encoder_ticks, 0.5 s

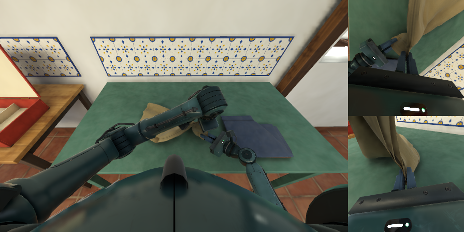R joints -13 15 -1 104 78 -43 101, 446 -153 859, 69 66 -29, 72 -68 16, 7. L joints 52 -7 -64 98 24 -109 0, 424 -112 998, 43 -9 -90, 87 29 39, 5. Torso joints 455. Base. Head 0 48. Camera 108 0 1381, 67 0 -74, 0 -100 0
1901,2217,2041,3237,2936,1561,3199,7,2639,1966,1318,3159,2324,807,2047,5,455,0,0,2048,2049,2594

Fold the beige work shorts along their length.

1932,2241,2029,3226,2934,1537,3177,5,2629,1969,1313,3174,2305,808,2072,0,455,0,0,2048,2049,2594
